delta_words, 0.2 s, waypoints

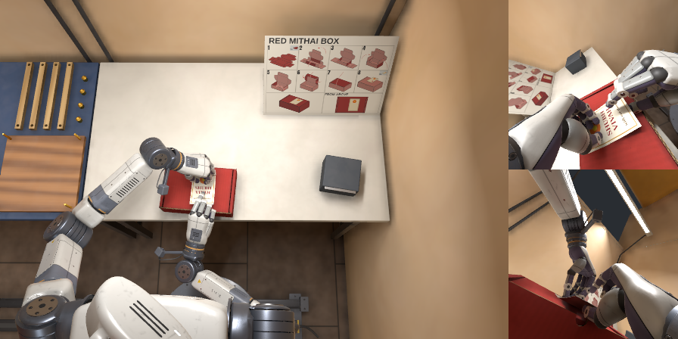R -161 1284 299, 19 35 92, 12 -94 33, 14, tips 16 25 124, 16 65 125, 6 43 70, -10 40 60, -21 39 55. L -170 1301 365, 1 100 -8, -100 1 -6, 13, tips 15 -33 124, 21 -61 126, 4 -60 124, -12 -62 122, -28 -63 109. Base. Camera 2188, 0 96 29, 100 0 0

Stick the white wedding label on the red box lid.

R left 1 up 2 near 9 tipnear 2 open 4t499496500i500500500m500500503r500500501l500500502 L left 1 down 4 near 1 tipaway 0 open 3t500500500i500500500m500495503r500500500l500500500 B500500500
